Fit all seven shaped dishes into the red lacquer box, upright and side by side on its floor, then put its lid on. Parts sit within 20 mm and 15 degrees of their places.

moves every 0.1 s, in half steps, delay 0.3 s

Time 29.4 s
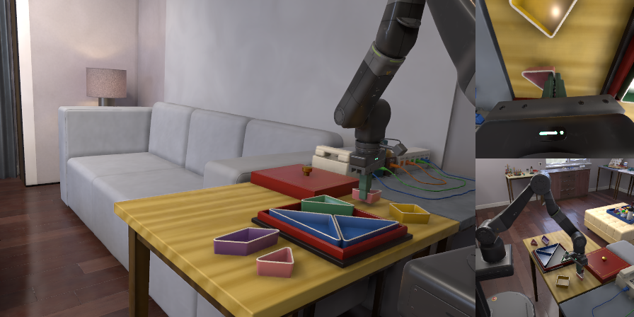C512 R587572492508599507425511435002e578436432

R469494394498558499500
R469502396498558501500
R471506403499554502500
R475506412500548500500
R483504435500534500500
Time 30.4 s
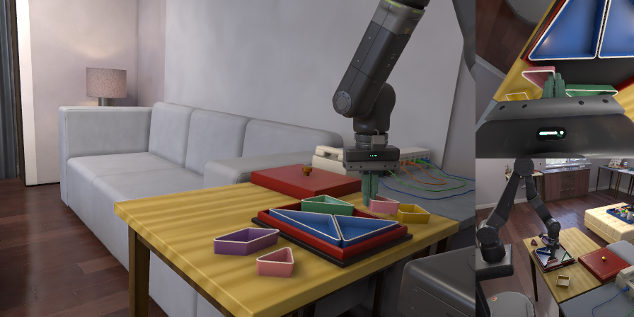C512 R574565448511599499401511512002e568423412

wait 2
R498506499499500502500
R498516499
R498526499
R499532498
R501530498
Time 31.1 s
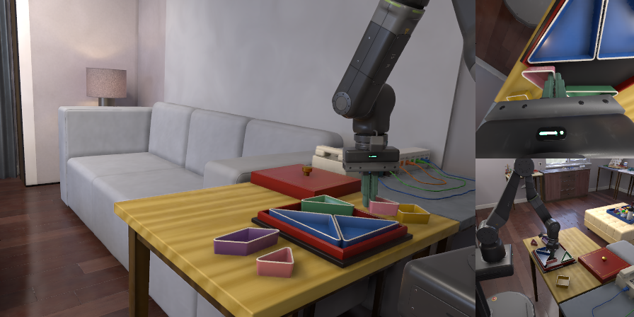C512 R574566448510599499401511512002e568423412

R501524498
R501516498
R501510498499500502512
hold
hold
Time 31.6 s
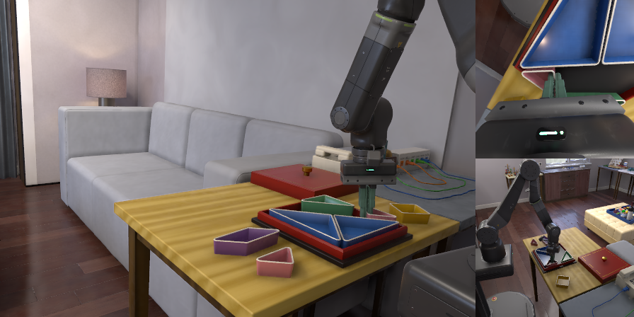C512 R573573448510599498401510512002e565428418

hold
hold
hold
hold
hold
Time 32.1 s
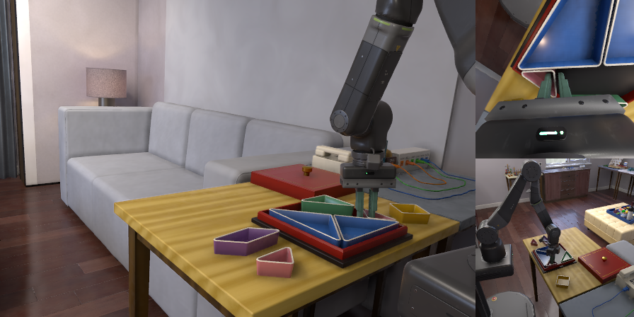C512 R573575448510600498401510512014e565429419

R501480498
R506460502502498501508
R522452517502496499500
R542460535501494498500
R569476559498488499500
R587492576500486500500
R593506578501486498500
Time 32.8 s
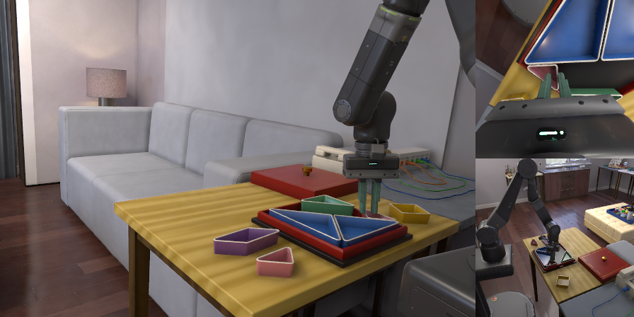C512 R575568450510600499401510510015e568425415

R584512571501486498500
R561516550501490498500
R536518529501494498500
R515510513
hold
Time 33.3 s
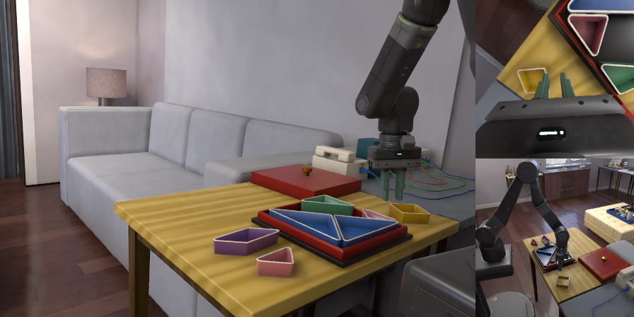C512 R598567470510599500401510498022e584429426

hold
hold
R499500498
hold
R499500498
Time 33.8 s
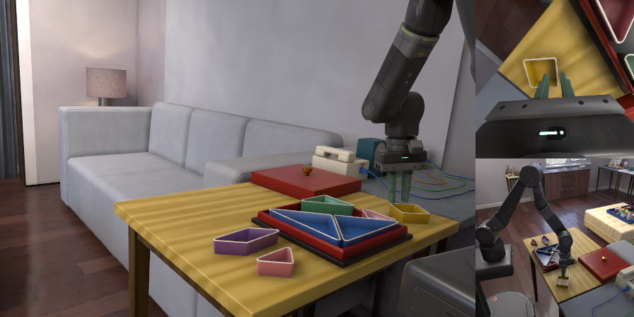C512 R601569472511599500401511496022e585431428

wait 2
R499514498
R499528498
R499534498
R499532498500500500478
R499522498
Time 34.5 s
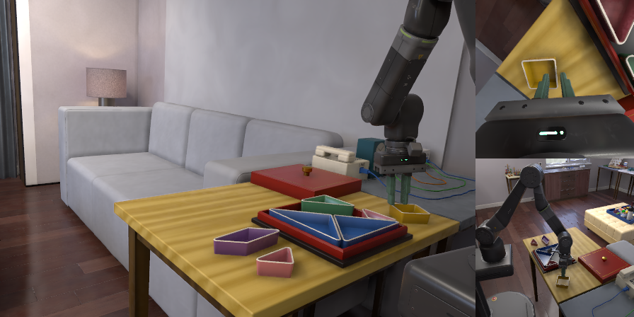C512 R601572472511599500401511496022e585433430

R501512498
R501504498
hold
hold
hold
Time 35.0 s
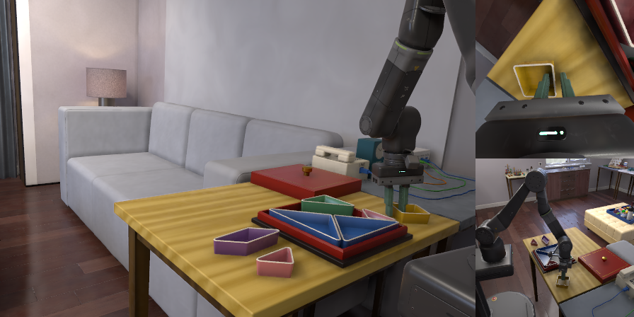C512 R601578472511599500401511496003e584436434

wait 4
R501498498
hold
hold
R484476491
R461454483502504501500
R428436468502508501500
R400434456500510500500
R380452448498512499500
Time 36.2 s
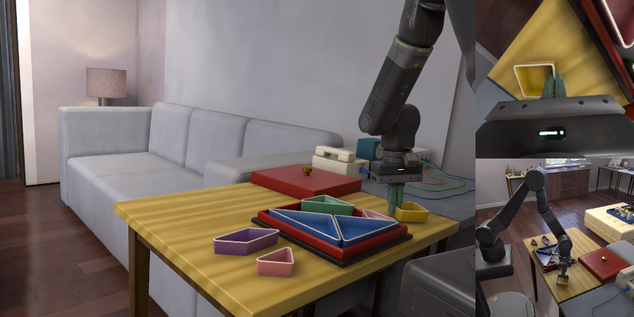C512 R599575472511599500401511496002e584435432

R372478446498514499500
R379498450499512502500
R394506454499510502500
R425508465498508501500
R454508479498506499500
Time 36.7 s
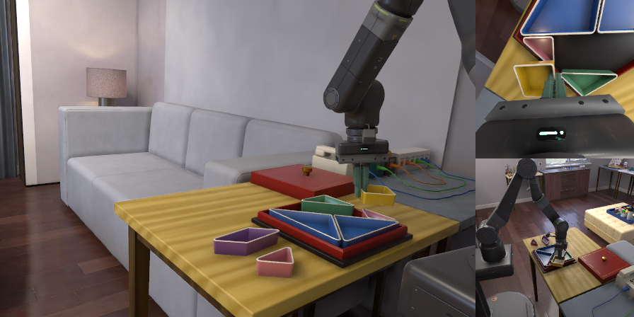C512 R570563460511599499401512507002e569425416

R480504490
hold
hold
hold
R500500500
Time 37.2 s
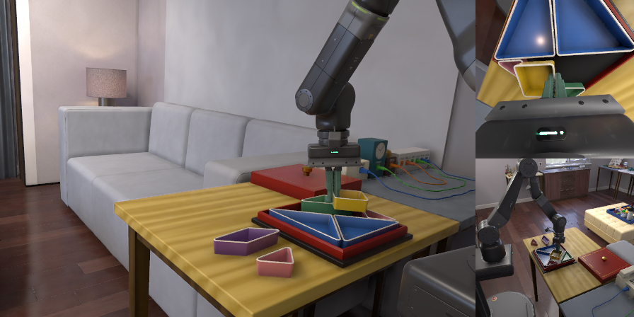C512 R555565453511599498401512512002e558426411

hold
hold
R502500501
hold
hold
hold
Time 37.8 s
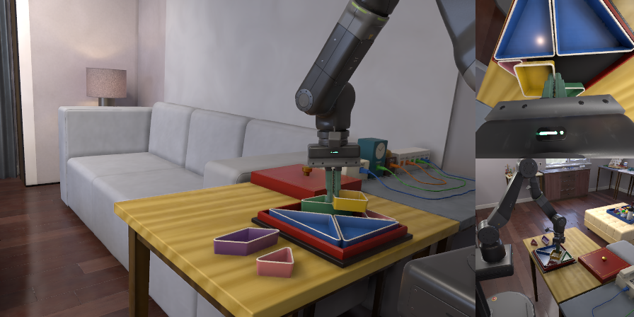C512 R555565453511599498401511512002e558426411

R501506498
R501516498
R499526498
R499530498
R501530498501500502500
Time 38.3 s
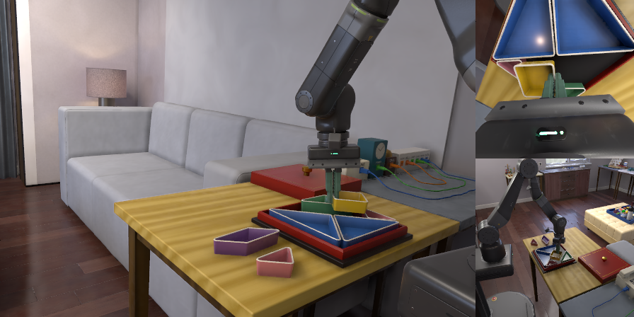C512 R555567454511599498401511512002e558427413

R502524499
R502516499
R500508500500500500512
hold
hold
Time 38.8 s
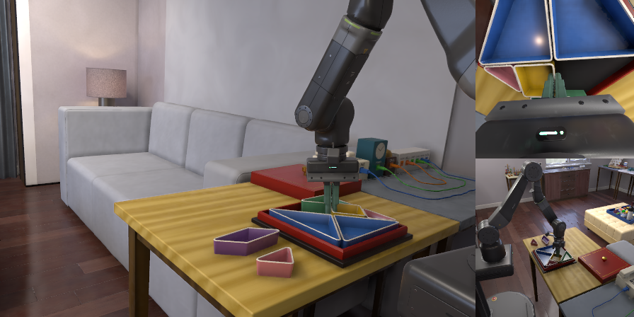C512 R555574454510599498401510512002e555431417

R501500498
hold
hold
hold
hold
hold
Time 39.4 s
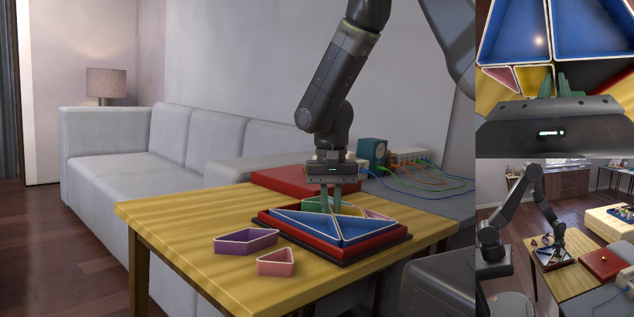C512 R555575454510599498401510512014e554432417

hold
hold
R502498499
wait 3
R499478498
R498456493500500500508
R486446475500508500500
R470448452500518500500
R447464423500528500500
R432484400500536500500
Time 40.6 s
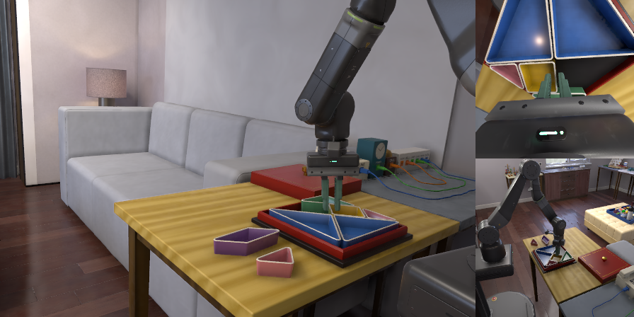C512 R554569453510599498401510513014e556429414

R425496390500540500500
R422500385500542500500
R421502382500544500500
R422504385498542499500
R428514395498540501500
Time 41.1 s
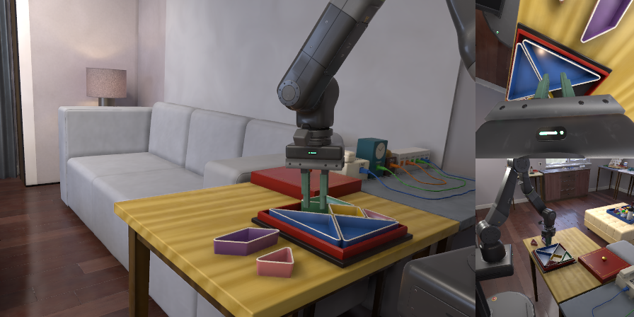C512 R535563426509599496411510545022e549421393

R436526408499536502500
R454528433499526502500
R472522459499514502500
R488512482498506501500
hold
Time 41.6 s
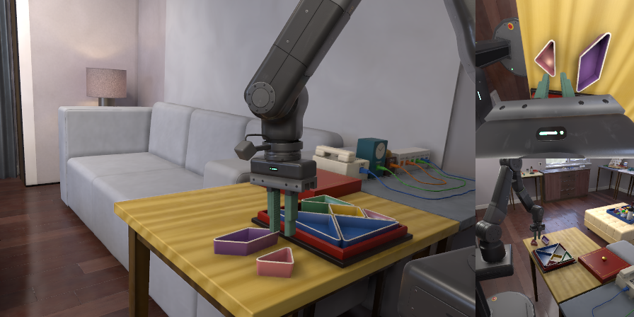C512 R519567402508599493430511571022e539422380

hold
hold
hold
hold
hold
hold
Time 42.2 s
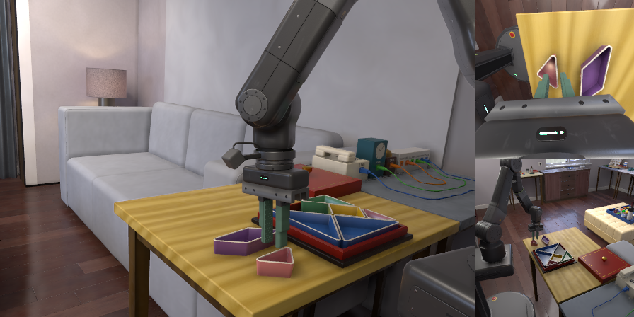C512 R516569398507599492433511573022e535424378

hold
R502514501
R502528501
R502534501
R502532501502500501478
R502524501
R502512499
hold
R502500499
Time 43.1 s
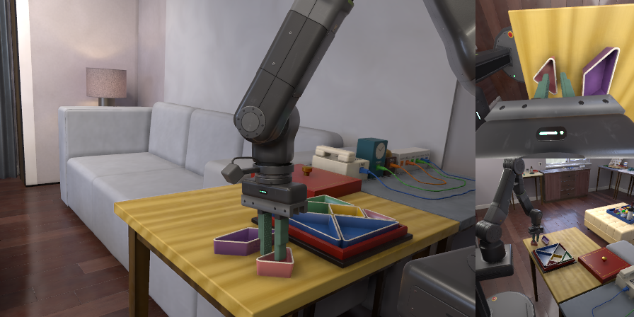C512 R516576398507599492433511574022e528430380

hold
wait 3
R510478515500502500500
R519456534
R538438566499502502500
R551434593500502500500
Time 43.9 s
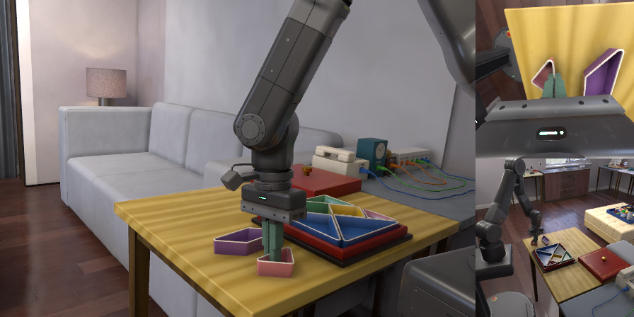C512 R516577399508599492433511574002e530429380

R560452612500504500500
R565476618501504498500
R566494622501504498500
R564504622502504499500
R560508612
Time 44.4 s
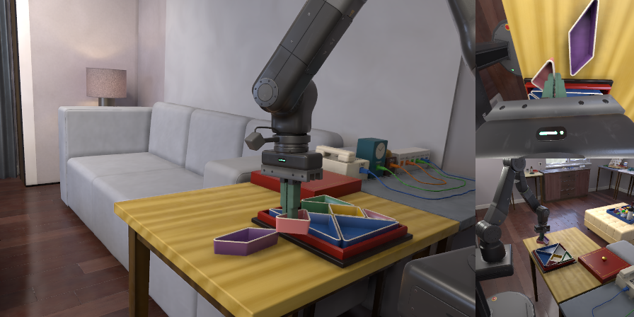C512 R528563421506599491435511575002e547422393

R554508598502502499500
R538506571
R524504542500502500500
R512502518
hold
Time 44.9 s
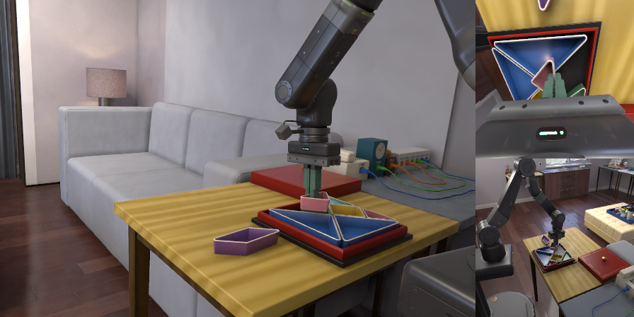C512 R542564448507599492437511577002e554426408

R500500500
hold
R501500498
R499506498502500501500
R498516499
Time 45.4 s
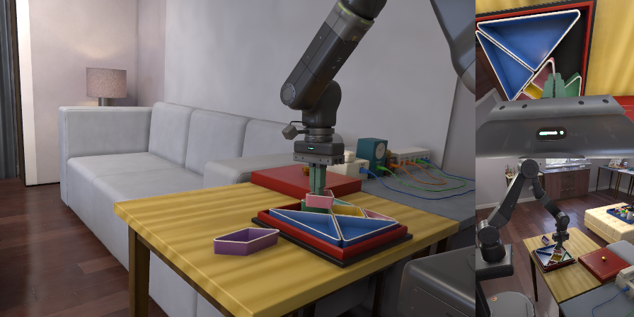C512 R546565454507599491438511578002e556428412

R498526499
R498530499502500501500
R500530500
R500524500
R502516501
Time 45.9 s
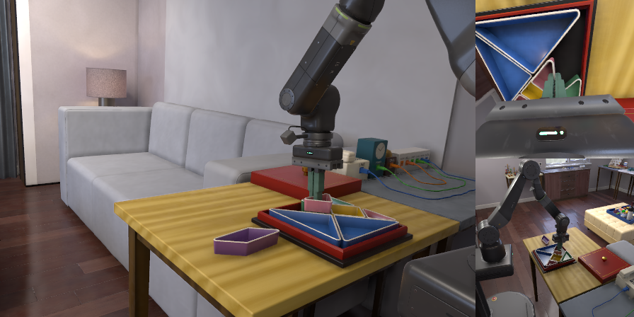C512 R545568454507599492438510578002e554430414

R501508498500500500512
hold
R501500498
hold
hold
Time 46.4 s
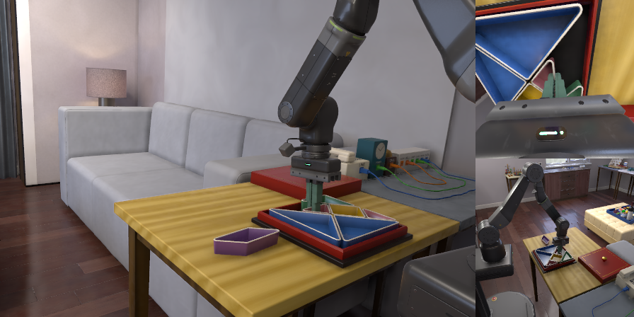C512 R545574454506600493438510578002e551434417

hold
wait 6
R501480498
R497460495500500500508
R484454483500498500500
R465460469
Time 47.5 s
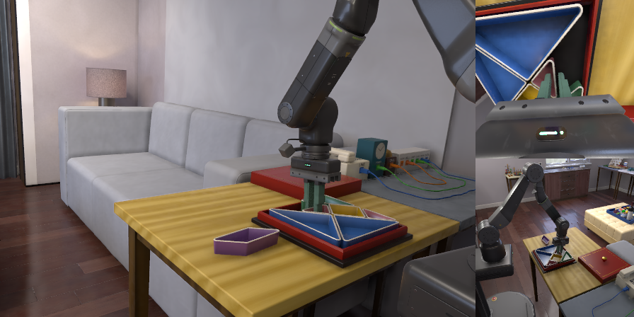C512 R545573454506600493438510578014e552433416

R441476452500496500500
R425490440500494500500
R415498431498494499500
R414500428498496501500
R414500428499496502500
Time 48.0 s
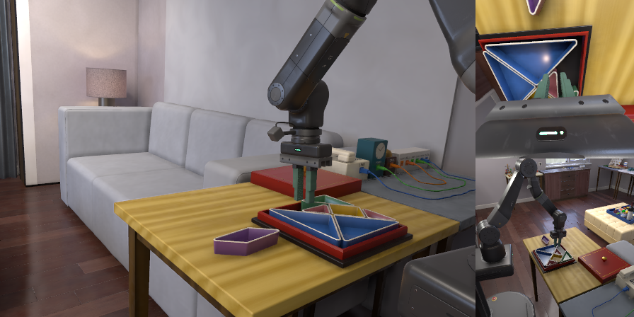C512 R533565445507600493436510576022e549427405

R414500430500494500500
R419506434498494499500
R431512443498496501500
R451516459
R472516475499498502500
